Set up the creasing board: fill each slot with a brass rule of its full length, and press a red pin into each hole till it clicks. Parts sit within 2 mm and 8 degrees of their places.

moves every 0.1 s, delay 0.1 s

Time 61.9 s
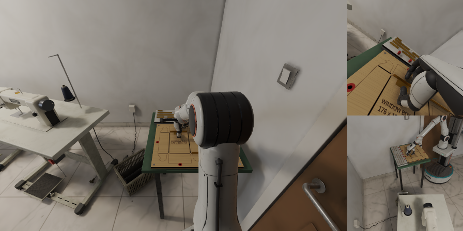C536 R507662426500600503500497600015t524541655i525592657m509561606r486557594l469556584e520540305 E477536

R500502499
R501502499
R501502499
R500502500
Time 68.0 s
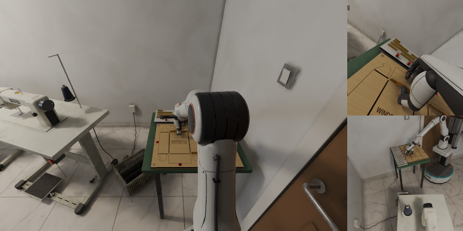C536 R507660430500600503499497600013t524542654i524592657m509561606r486557594l469556584e520541307 E477536

hold
R501500500
hold
hold
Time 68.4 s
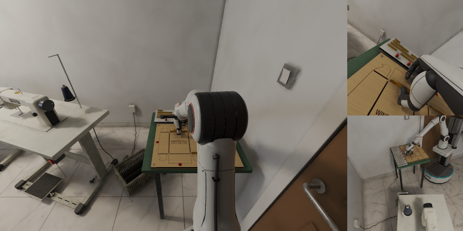C536 R507661431500600503499497600014t524541655i524592657m509561606r486557594l469556584e520542308 E477536

hold
R500498497
R500496495
R500493494
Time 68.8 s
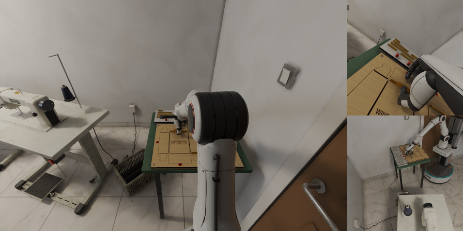C536 R507660430500600503500497600014t524541655i524592657m509561606r486557594l469556584e520541307 E477536

R500487495
R500480497
R500476498
R500477499
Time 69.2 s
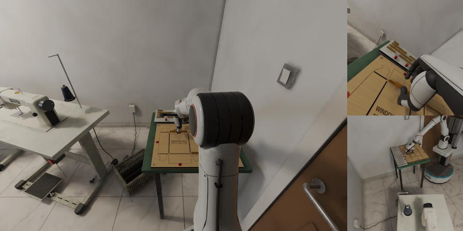C536 R507654429500600503500497600014t524541655i524592657m509561606r486557594l469556584e520540304 E477536

R500486499
hold
hold
R501499500
Rt500496505i499506507m500500505
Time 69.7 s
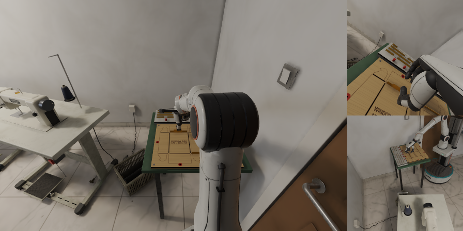C536 R507649429500600503499497600014t524541655i524592657m509561606r486557594l469556584e521539302 E477536

Rt500482517i499522518m499503526
Rt500464521i501540520m497531558
Rt498454514i509542512m499576563
Rt499465504m501573540
